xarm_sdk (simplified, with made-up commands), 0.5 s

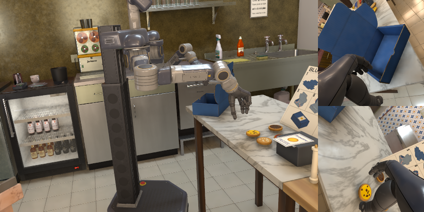R 548 -319 926, 14 -10 -99, 56 83 0, 70, tips 15 5 124, 23 90 125, 6 90 125, -10 40 66, -21 39 60. L 363 216 962, 13 11 -98, -64 77 0, 70, tips 15 -4 124, 21 -89 126, 4 -90 125, -13 -90 121, -27 -90 109. Base. Camera 431 -1550 1335, -18 94 -28, 98 17 -8
right.set_servo_cartesian([548.0, -319.0, 926.1, -179.8, 9.7, 146.2])
right.set_gripper_position(622)
right.move_thumb(15.1, 4.6, 124.2)
right.move_index(23.5, 89.6, 125.4)
right.move_middle(6.0, 90.1, 125.0)
right.move_ring(-9.7, 39.9, 65.7)
right.move_little(-20.9, 38.6, 59.7)
left.set_servo_cartesian([363.5, 215.9, 962.1, 179.8, 10.0, -140.1])
left.set_gripper_position(623)
left.move_thumb(15.0, -4.2, 124.2)
left.move_index(20.7, -89.5, 125.5)
left.move_middle(3.7, -89.6, 124.9)
left.move_ring(-12.6, -89.9, 121.5)
left.move_little(-27.2, -89.7, 108.7)
base.move(0.0, 0.0, 0.0)

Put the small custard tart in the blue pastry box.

right.set_servo_cartesian([547.2, -318.8, 926.8, -179.8, 9.9, 146.2])
right.move_thumb(15.2, 4.3, 124.2)
right.move_index(23.5, 89.4, 125.4)
right.move_middle(6.0, 89.9, 125.0)
right.move_ring(-9.7, 40.7, 65.7)
right.move_little(-20.6, 38.6, 59.7)
left.set_servo_cartesian([362.6, 216.3, 962.5, 180.0, 10.0, -140.0])
left.set_gripper_position(624)
left.move_thumb(15.2, -4.6, 124.2)
left.move_index(20.7, -88.8, 125.6)
left.move_middle(3.7, -89.8, 124.9)
left.move_ring(-12.6, -89.1, 121.1)
left.move_little(-27.3, -90.0, 108.6)
base.move(39.8, -44.1, 3.2)
